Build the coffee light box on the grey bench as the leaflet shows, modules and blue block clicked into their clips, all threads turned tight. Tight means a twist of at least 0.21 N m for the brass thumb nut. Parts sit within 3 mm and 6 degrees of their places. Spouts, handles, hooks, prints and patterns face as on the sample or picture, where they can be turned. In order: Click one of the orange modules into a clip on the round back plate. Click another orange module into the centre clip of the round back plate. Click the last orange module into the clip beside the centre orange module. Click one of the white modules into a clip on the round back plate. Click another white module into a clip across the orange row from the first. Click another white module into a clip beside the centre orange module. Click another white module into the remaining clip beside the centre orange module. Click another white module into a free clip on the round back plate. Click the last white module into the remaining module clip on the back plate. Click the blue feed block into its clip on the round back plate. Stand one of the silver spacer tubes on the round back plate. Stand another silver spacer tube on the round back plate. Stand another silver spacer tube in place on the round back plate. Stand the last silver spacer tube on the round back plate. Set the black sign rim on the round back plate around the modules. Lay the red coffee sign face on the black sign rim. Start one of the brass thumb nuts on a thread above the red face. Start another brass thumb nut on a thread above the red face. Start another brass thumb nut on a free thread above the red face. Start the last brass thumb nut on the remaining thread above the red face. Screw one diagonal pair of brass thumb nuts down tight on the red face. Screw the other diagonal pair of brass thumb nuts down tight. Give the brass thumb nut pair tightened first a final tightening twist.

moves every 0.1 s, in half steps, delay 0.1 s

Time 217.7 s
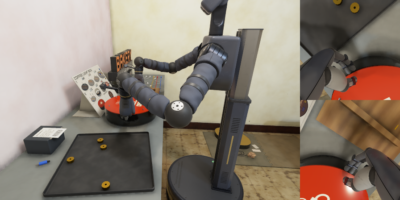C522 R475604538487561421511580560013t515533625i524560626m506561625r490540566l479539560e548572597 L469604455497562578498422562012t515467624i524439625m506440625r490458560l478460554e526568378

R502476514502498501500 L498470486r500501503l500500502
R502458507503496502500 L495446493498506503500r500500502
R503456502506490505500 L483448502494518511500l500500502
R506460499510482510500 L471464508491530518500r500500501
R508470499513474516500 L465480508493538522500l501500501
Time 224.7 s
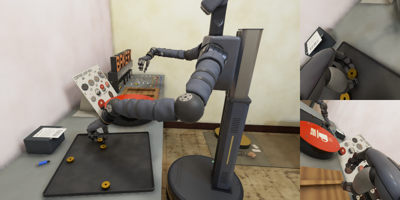C522 R487576596476590464449457426035t515522625i524571626m506572625r490540566l479539560e586551626 L442623420498600501594502466022t515472625i524434625m507436626r490460566l478461560e532559369

Lt500494498i499501499m500502498r500500499l501500499
Lt501490497i499503499m500504498r500500497l501500497
L500492500t501488497i500505499m499505498
L500478500t500490497r500500497l501500497
L500454500i500506499m500506498r500500497l501499497
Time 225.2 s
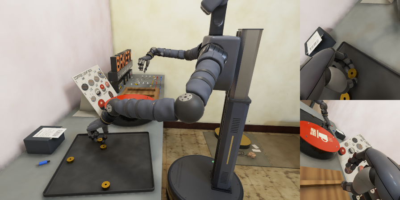C522 R487576596476590464449457426035t515522625i524571626m506572625r490540566l479539560e586551626 L442623420498600501594502466020t515470624i523434625m506436625r490460564l479461557e532558369

L500428500m500506498e500464487
L500408516r500500497l500500498
L503402538t501489497r500499497l500500498
L503422567
L502456597r500499498l500499498
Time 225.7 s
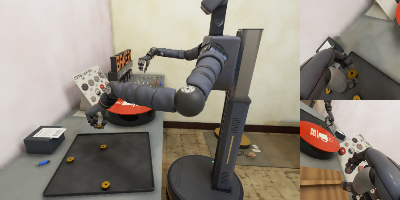C522 R487576596476590464449457426035t515522625i524571626m506572625r490540566l479539560e586551626 L442603424498600501594502466020t515470624i524435625m506437625r490460559l479460554e531552368

L504482613
L503496618
L503500618r500499499l500499499
L505500619
L505498619e445528582
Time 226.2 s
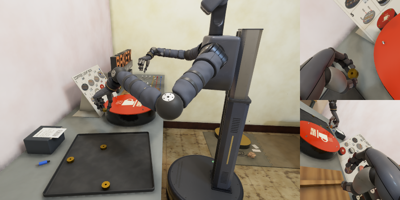C522 R487576596476590464449457426035t515522625i524571626m506572625r490540566l479539560e586551626 L443597454498600501594502467020t515470624i524435625m506437625r490459557l478459552e517563383

L505500619r499499499
L505500616
L505500616
L505498616
L506500617
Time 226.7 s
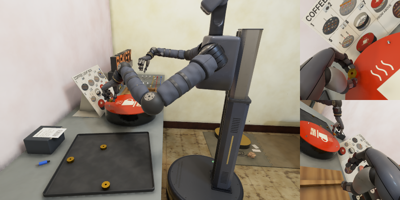C522 R487576596476590464449457426035t515522625i524571626m506572625r490540566l479539560e586551626 L444597487498600501594502467020t515470624i524435625m506437625r490458556l478459551e503570408

L507500607
L503500592
L503506561
L501518524e498500519
L500518503
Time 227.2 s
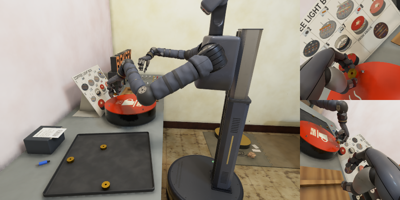C522 R487576596476590464449457426035t515522625i524571626m506572625r490540566l479539560e586551626 L445597513498600500594502466020t515470624i524435625m506437625r490458556l478459551e498572432

hold
hold
hold
L501502508502500501500t501488497i498507498m500506498r500499500
L502504514504500501500t501485496i498508497m500507497
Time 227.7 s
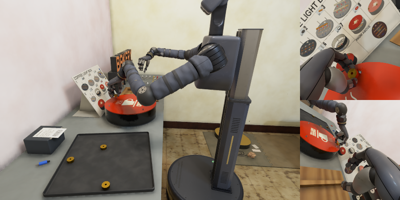C522 R487576596476590464449457426035t515522625i524571626m506572625r490540566l479539560e586551626 L445600514498600501594502466020t515470624i524435625m506437625r490458556l478459551e498572432

L502504514504500501500t501484495
L500504510504500501500i499509497m500508497
L501506506r500500499
L502506501
L500508500
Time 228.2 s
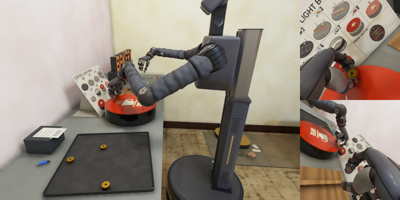C522 R487576596476590464449457426035t515522625i524571626m506572625r490540566l479539560e586551626 L445601517497600504594504467019t515470624i523435625m507437625r490457556l478459551e499573433

L500510500500506500500
L498510499500538500500
L498510499500572500500
L497510498500588500500
L497508498498592499500
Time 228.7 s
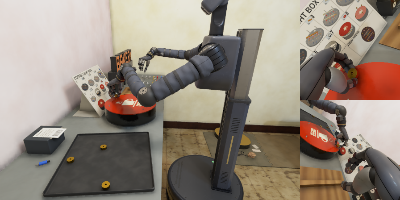C522 R487576596475590464449456426035t515522625i524571626m506572625r490540566l479539560e586551626 L445602517498600505581505442019t516470624i524436625m507438624r490457556l478459551e498572429

L497508498500590497500t500483495i499508498m499506498
L498508499501586498500
L498508499503556500500
hold
L500506500500504500500
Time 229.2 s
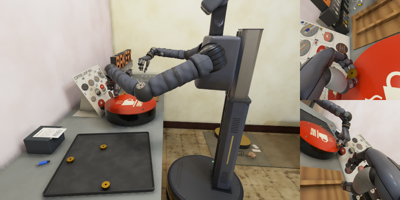C522 R487576596476590464449456426035t515522625i524571626m506572625r490540566l479539560e586551626 L445602517502600505520505402018t515470624i524435625m506438624r490457556l478459551e495566430

L502500501
Lt501488497i499507498m500506498
Lt500495499i500503499m500502499
L502498501t500501500i500499500m500499500
L503488500t500502500i500498500m500498500
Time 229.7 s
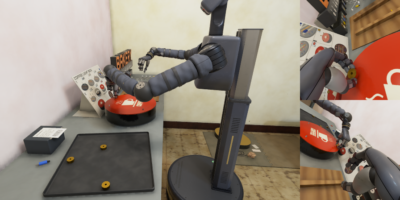C522 R487576596476590464449457426035t515522625i524571626m506572625r490540566l479539560e586551626 L444603517502600505519505402020t514471624i524435625m506437625r490457556l478459551e495566430

L502476497t500503500i500497500m500497500
L500464477t500503500i500496500m500496500
L501460450t501505500i500496500m500494500r500501502l501502502
L502474417i500497500r500502506l501502505
L502492394497500500500t501503500r500501504l501502505
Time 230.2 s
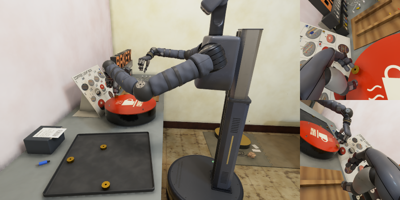C522 R487576596476590464449456426035t515522625i524571626m506572625r490540566l479539560e586551626 L445595510502600505518505402031t514476624i524430625m506430625r490458557l479460552e495564425

L504500386m501499500r500501503
L505500384r500500502l500500502e531492410
L505500384l500500502
L505500384r500500502
L504500386499500502500r500500502l500500502
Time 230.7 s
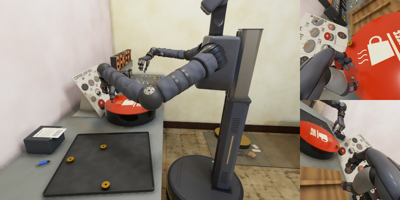C522 R487576596476590464449456426035t515522625i524571626m506572625r490540566l479539560e586551626 L446595478501600504519504402034t515478624i524429625m507429625r490459562l479461557e503563401

L502500384r500500502
L504500386r500500502
L504500386498500499500
L505500384r500501501l501500501
L505500384497500500500
